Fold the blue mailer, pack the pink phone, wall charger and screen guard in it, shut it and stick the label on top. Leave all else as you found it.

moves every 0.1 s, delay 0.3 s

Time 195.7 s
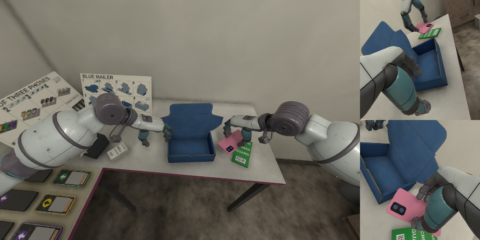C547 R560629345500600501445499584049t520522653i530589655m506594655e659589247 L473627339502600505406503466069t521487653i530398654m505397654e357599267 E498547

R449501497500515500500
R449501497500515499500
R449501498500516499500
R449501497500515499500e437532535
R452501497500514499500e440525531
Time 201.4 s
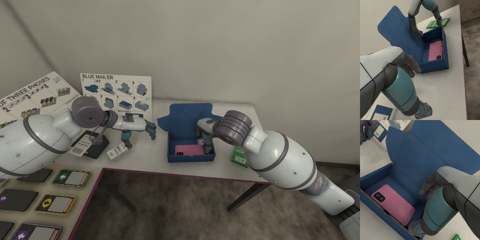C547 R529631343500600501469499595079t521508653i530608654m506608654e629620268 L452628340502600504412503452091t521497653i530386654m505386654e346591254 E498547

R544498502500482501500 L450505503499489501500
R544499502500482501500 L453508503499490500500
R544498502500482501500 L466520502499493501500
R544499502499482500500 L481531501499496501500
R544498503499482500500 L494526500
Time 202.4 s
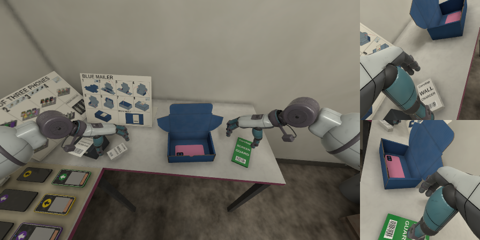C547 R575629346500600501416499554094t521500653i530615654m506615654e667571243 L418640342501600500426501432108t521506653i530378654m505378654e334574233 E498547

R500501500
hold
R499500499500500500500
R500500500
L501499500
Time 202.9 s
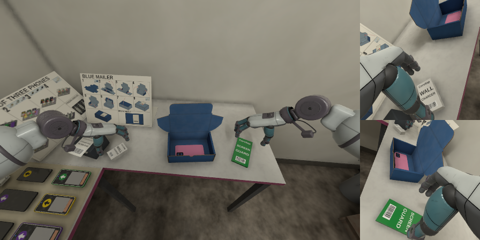C547 R582628346499600500411499546094t521500653i530615654m506615654e668569243 L418640342500600500426501432108t521506653i530378654m505378654e334574233 E498547

L500498500
hold
hold
hold
L500511499
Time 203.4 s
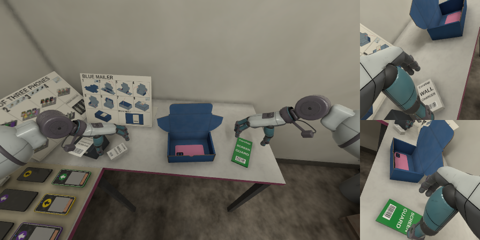C547 R582628346499600500411499546094t521500653i530615654m506615654e667569243 L418640342500600500426501432108t521506653i530378654m505378654e334574233 E498547

L500521499
L500526499
L500524501t500498500i500503500m500502500
L500522500t500495500i500506500m500505500
L500520500i500506500
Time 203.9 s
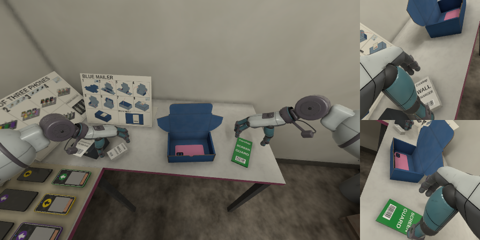C547 R582628346499600500411499546094t521500653i530615654m506615654e667569243 L418646342500600500426500432108t521506653i530378654m505378654e335577233 E498547

L500514500501500500500t500496500i500504500m500505500
L500508500t500499500m500501500
L500502500t500491501i500507501m500503500
Lt500499500i500501500m500502500
Lt500498500i500502500
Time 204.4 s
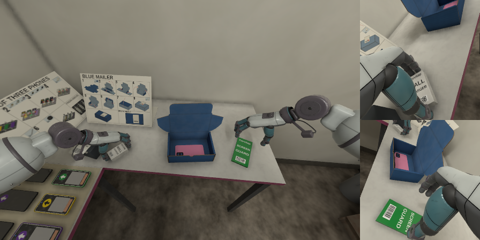C547 R582628346499600500411499546094t521500653i530615654m506615654e667569243 L418655342501600501426501432096t521501653i530385654m505384654e336580233 E498547

L500500500t500501499i500497500
Li500498500
hold
hold
L499500500
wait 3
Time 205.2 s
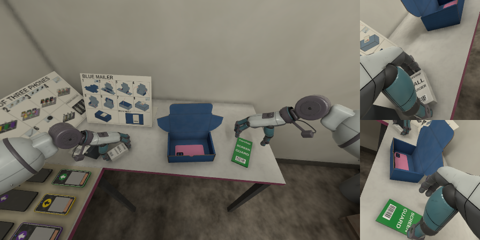C547 R582628346499600500411499546094t521500653i530615654m506615654e667569243 L418655342501600501426501432092t521498653i530385655m505386654e336580232 E498547

Lt500495500i500503500m500504500
Lt500494500i500505500m500505500
Lt500494500i500505500m500505500
Lt500498500i500501500m500501500
Lt500493501i500502500m500501500
Lt500489501i500505501m500502500
Lt500487501i500507501m500504500
hold
Li500507500
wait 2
L500497500
L500491500
L500478501
L501466500
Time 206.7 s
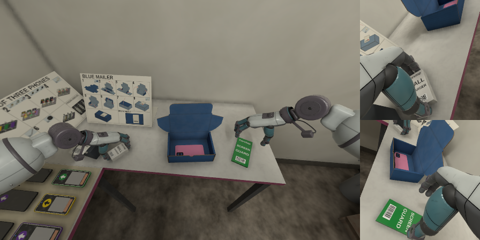C547 R582628346499600500411499546094t521500653i530615654m506615654e667569243 L418655342500600501426501432085t521493654i530389655m505388654e336580232 E498547

L502458500e494480502
L507457500
L519467501500504500500
L534481501499508499500
L545493501499510499500
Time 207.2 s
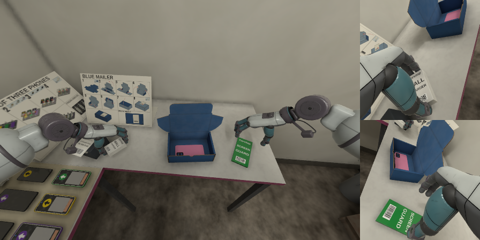C547 R582628347499600500411499546094t521500653i530615654m506615654e667569243 L419638342500600501426501432085t521493654i530389655m505388655e334573233 E498547

L550497502500511500500
L552498502500511500500
L552498501500511500500
L552498501500511500500
L552499501500511500500
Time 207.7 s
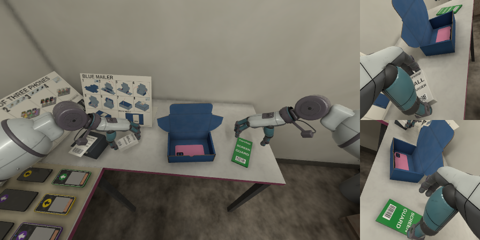C547 R582628346499600500411499546094t521500653i530615654m506615654e667569243 L441633343501600501416501446085t521493654i530389655m505388655e342587247 E498547

L552498502500511499500
L551498502500511499500e530519537
L551498501500511500500
L551498501500511500500
L552498501500511499500
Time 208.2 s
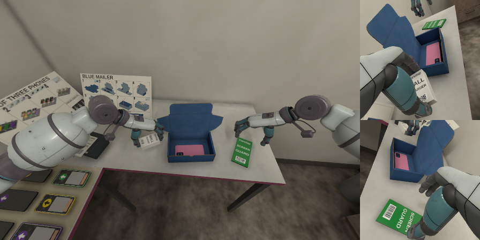C547 R582628346499600500411499546094t521500653i530615654m506615654e667569243 L465632344501600500408501461085t521493654i530389655m505388655e354598262 E498547

L552499501500511499500
L551499501501511500500
L551498502501511500500
L551498501500511500500
L548498501500510499500
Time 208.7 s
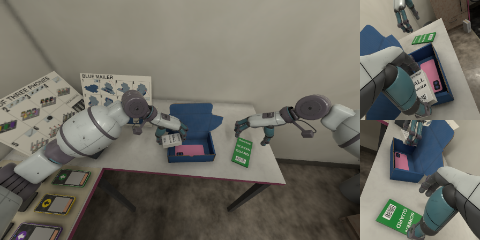C547 R582628346499600500411499546094t521500653i530615654m506615654e667569243 L491631344501600500402501480085t521493654i530389655m505388655e372606281 E498547

L531498500500506499500
L512499500
hold
hold
hold
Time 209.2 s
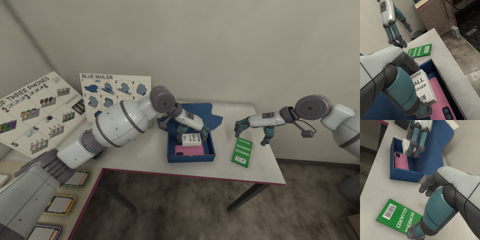C547 R582628346499600500411499546094t521500653i530615654m506615654e667569243 L512630345501600500400501496085t521493654i530389655m505388655e391609295 E498547

hold
L500511500
L500521500
L499527499
L499525500
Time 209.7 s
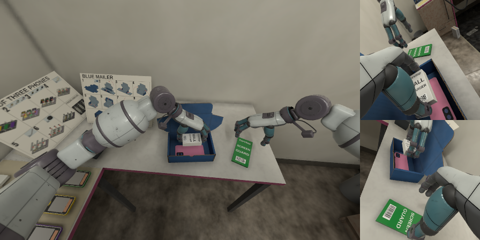C547 R582628346499600500411499546094t521500653i530615654m506615654e667569243 L513631345502600500400502495085t521493654i530389655m505388655e392609295 E498547

L500526500
L500525500
L501523500
L500521500
L500516500
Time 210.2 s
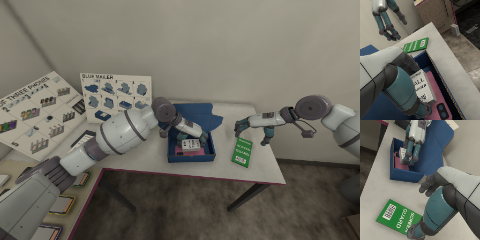C547 R582628346499600500411499546094t521500653i530615654m506615654e668569243 L513644345501600500400501495085t521493654i530389655m505388655e392614291 E498547

L500510500
L500505500
hold
hold
hold
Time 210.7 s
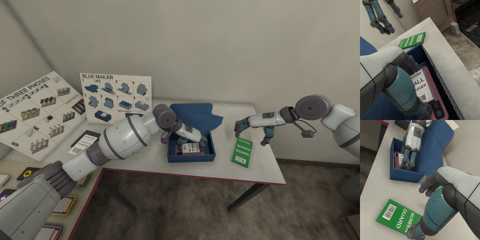C547 R582628346499600500411499546094t521500653i530615654m506615654e668569243 L513652345501600500400501495085t521493654i530389655m505388654e392617288 E498547

L499501500t501495500i500503500m500502500
L499500500t499500500i500500501m500500501
L500500500t500501500i500499500m500499500
L500498500
L500492500t500501500i500500499m500499499
L500484500t500501500i500499500m500499500
L500475500t500503500i500496500m500496500
L500469500t500503500m500497500e498486512
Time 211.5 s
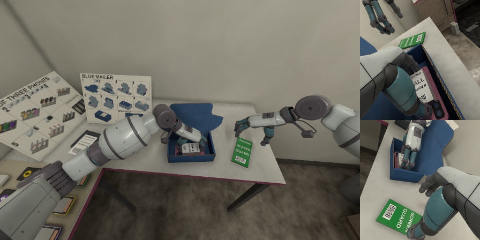C547 R582628346499600500411499546094t521500653i530615654m506615654e667569243 L513652345501600500400501495088t521495653i530387655m505387655e392617288 E498547

L500463500t500503500i500499500m500498500
L500463500
L500476500
L500491500t500501500
hold
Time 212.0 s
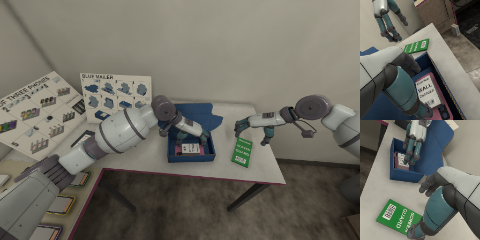C547 R582628346499600500411499546094t521500653i530615654m506615654e667569243 L513637345502600500400502495095t521499653i530384655m505383654e391611294 E498547

hold
R500510500 L479499497501499500500t500499500i500502500m500502500
R500522499 L458497495502497499500t500496500i500506500m500505500
R499528498 L446497493503495499500
R499525499 L447497492503495499500t500496500i500506500m500505500
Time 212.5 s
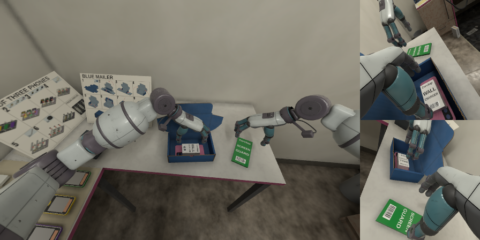C547 R582628346499600500411499546094t521500653i530615654m506615654e667569243 L512632345502600500400502495096t521500653i530384654m505383654e389609293 E498547

R500516500 L448497493502495499500t500496500i500503500m500504500
R501507500 L448497494502495499500t500496500
L448497494502495499500i500503500m500501500
L448497493502495499500t501500500i500501500m500501500
L448497493502495499500t500499500
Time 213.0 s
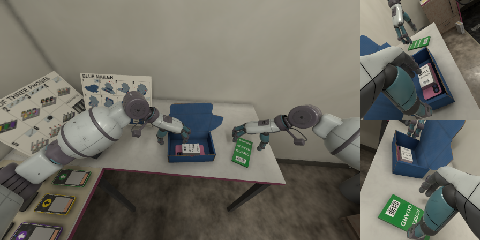C547 R582639346499600500411499546094t521500653i530615654m506615654e666574242 L489631342503600505401504488084t521495653i530391654m505390655e370606279 E498547

L451497493502496499500i500499500
L469498496i500499500
L489499499500499500500
hold
L501501501
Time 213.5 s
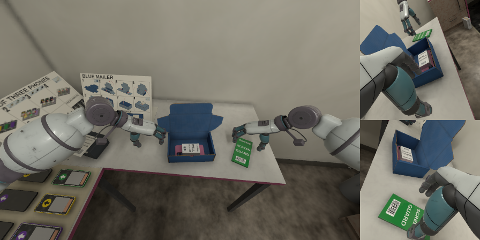C547 R582639346499600500411499546094t521500653i530615654m506615654e666574242 L460629338505599510402507480080t521492653i530393654m505391655e349593256 E498547

hold
hold
hold
R500499499 L500500499
hold
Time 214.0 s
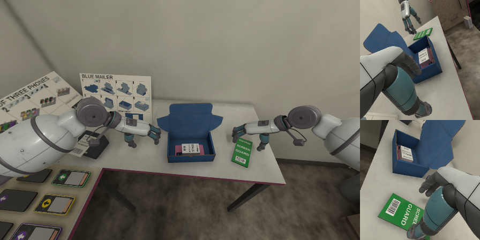C547 R582639346499600500411499546094t521500653i530615654m506615654e666574242 L459629338505599510402507479080t521492653i530392654m505391655e348593255 E498547

R500500500
hold
hold
R500510501500499500500
R500520501
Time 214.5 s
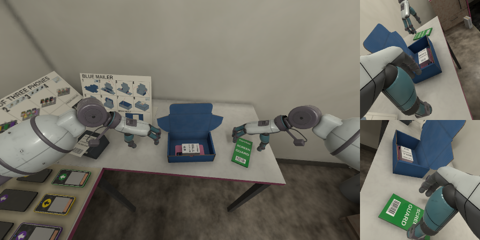C547 R582639346499600500411499546094t521500653i530615654m506615654e666574242 L459629338505599510402507479080t521492653i530392654m505391655e348593255 E498547

R500527501
R501526501
R500525500
R499523500
R500517500
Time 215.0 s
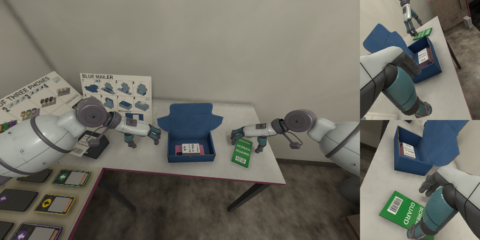C547 R582646346499600500411499545094t521500653i530615654m506615654e665577242 L459629338505599510402507479080t521492653i530392654m505391655e348593255 E498547

R500512500
hold
Rm500500501
hold
hold
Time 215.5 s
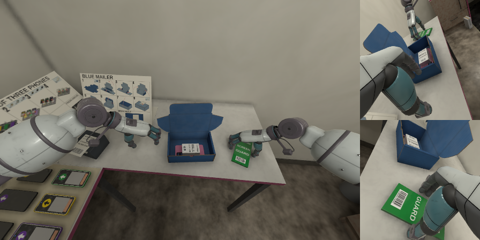C547 R582656347499600500411499545094t521500653i530615654m506615654e663583242 L459629338505599510402507479080t521492653i530392654m505391655e348593255 E498547

R501502500t500504500i500496500m500496501
R500500500t500507500i500494500m500494501 L500500501
R500499500t500510500i500494500
R501499500t500505500i500494500m500494500
R501498500t500506500i500494500m500492500
R500497500i500494500m500491500
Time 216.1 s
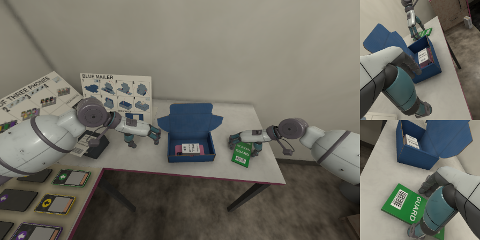C547 R582655347499600501411499545084t521506653i530609654m506612654e663583242 L459629338505599510402507479080t521492653i530392654m505391655e348593255 E498547

Rt500499500i499500500m500495500
Rt500503500i500498500m500501500
Rt500509500i500495500m500501500
Rt501515500i500491500m500498500
Rt501508500i500494500m500498500
